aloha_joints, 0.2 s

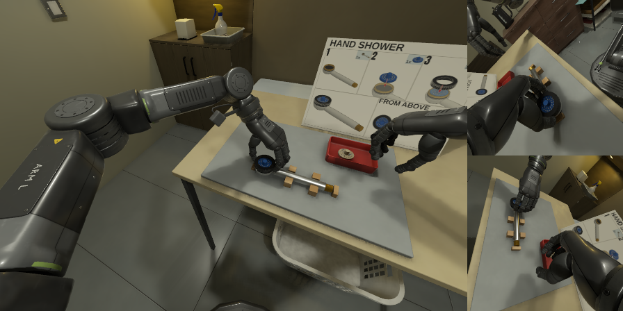R joints 93 62 -58 110 94 -78 2, 495 -229 137, 0 0 -100, 70 71 0, 30, tips 15 24 124, 20 69 125, 4 69 125, -13 69 121, -28 71 110. L joints 106 26 -93 78 127 -71 -63, 521 29 48, -1 1 -100, 33 94 0, 52, tips 15 -13 124, 22 -82 125, 4 -79 125, -12 -73 122, -28 -75 109. Torso joints 168. Base. Camera 173 20 428, 67 20 -72, 23 -97 -5
[1.847, 0.450, -1.626, 1.357, 2.217, -1.246, -1.093, 0.55, 0.015, -0.013, 0.124, 0.022, -0.082, 0.125, 0.004, -0.079, 0.125, -0.012, -0.073, 0.122, -0.028, -0.075, 0.109, 1.628, 1.081, -1.019, 1.917, 1.638, -1.358, 0.041, 0.32, 0.015, 0.024, 0.124, 0.020, 0.069, 0.125, 0.004, 0.069, 0.125, -0.013, 0.069, 0.121, -0.028, 0.071, 0.110, 0.168, 0.000, 0.000, 0.000]

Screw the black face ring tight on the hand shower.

[1.811, 0.273, -1.586, 1.078, 2.266, -1.613, -1.584, 0.39, 0.016, -0.036, 0.120, 0.021, -0.066, 0.123, 0.004, -0.071, 0.123, -0.012, -0.073, 0.122, -0.028, -0.075, 0.109, 1.623, 1.082, -1.021, 1.918, 1.637, -1.354, 0.040, 0.32, 0.015, 0.024, 0.124, 0.020, 0.070, 0.126, 0.004, 0.069, 0.125, -0.013, 0.069, 0.121, -0.028, 0.071, 0.110, 0.169, 0.000, 0.000, 0.000]
